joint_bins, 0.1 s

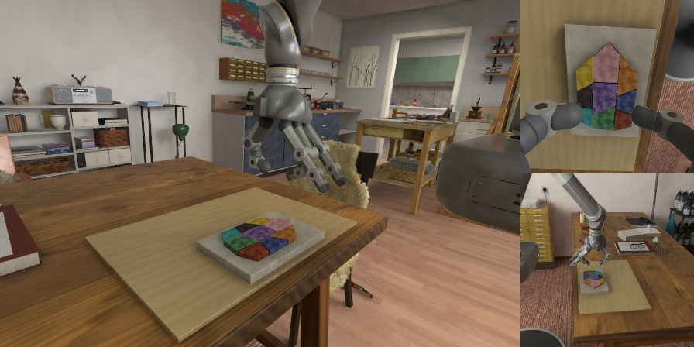R joints -72 31 -60 127 26 52 145, 448 148 912, -1 1 -100, -99 -12 1, 47, tips 0 -36 158, 30 124 157, 0 35 161, -30 125 157. Torso joints 736. Camera 42 543 1070, 73 -63 -27, -64 -77 4

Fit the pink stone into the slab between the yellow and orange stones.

121 123 122 126 120 133 132 80 128 128 128 128 128 128 128 128 128 128 128 128 128
